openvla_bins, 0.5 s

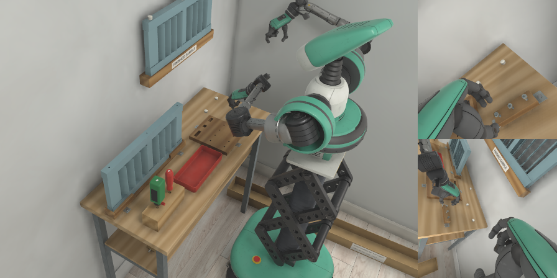R 332 -487 2000, -6 73 68, -96 14 -23, 41, tips 16 9 116, 15 85 118, 6 43 74, -9 40 66, -21 39 59. L 146 -156 1982, -6 73 68, 86 38 -33, 38, tips 15 -20 124, 24 -74 126, 6 -73 125, -10 -40 66, -22 -39 60. Base. Camera 1291, 6 -73 -68

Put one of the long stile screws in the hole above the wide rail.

128 128 128 128 128 128 107 128 128 128 128 128 128 128 128 128 128 128 128 128 128 128 129 138 139 127 130 126 68 128 124 128 128 134 128 128 132 128 128 128 128 128 128 128 128 128 128
